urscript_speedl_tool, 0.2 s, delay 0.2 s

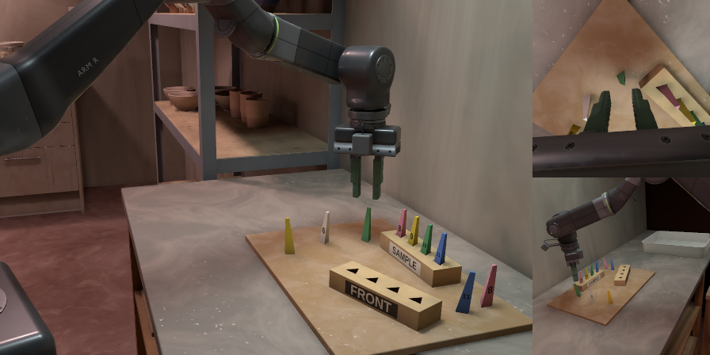R 184 317 1010, 3 100 -1, 91 -3 -41, 26. Base. Camera 427, 0 28 96, 100 0 0

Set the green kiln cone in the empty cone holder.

speedl(in_tool([0.007, -0.002, 0.115, 0.00, 0.00, 0.00]), a=5)
rq_move(195)
set_base([0.000, 0.000, 0.00])
